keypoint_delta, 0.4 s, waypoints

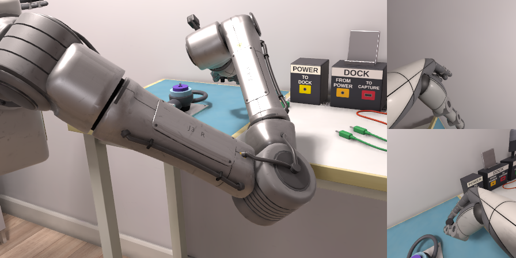R 55 289 1109, -29 62 73, 93 0 37, 6, tips 16 34 134, 17 64 135, 7 49 67, -11 47 60. L -459 78 1394, 99 -4 10, 9 -17 -98, 104, tips 9 10 133, 25 -112 135, 6 -113 135, -11 -113 131. Base. Camera 1185, -2 36 93, 100 7 0

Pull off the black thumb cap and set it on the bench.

R502563499509502502497501497t501512496i502489496m500500501r500500500 L500500500 B500501500
